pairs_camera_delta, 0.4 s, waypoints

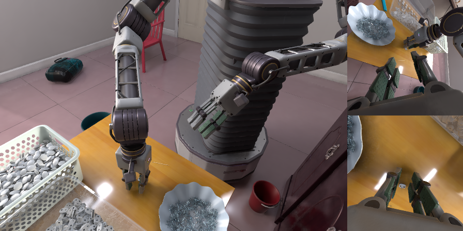R -113 205 585, -5 80 60, -96 -20 17, 28. L 80 31 563, -69 70 17, -69 -55 -47, 40. Camera 1119, 3 -76 -65

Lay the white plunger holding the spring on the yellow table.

R: position x=+2 y=-34 z=-25 rotation rx=-20.4 ry=-5.3 rz=+5.3 grip=+21 | L: position x=+0 y=-1 z=+0 rotation rx=-0.1 ry=-0.1 rz=+0.0
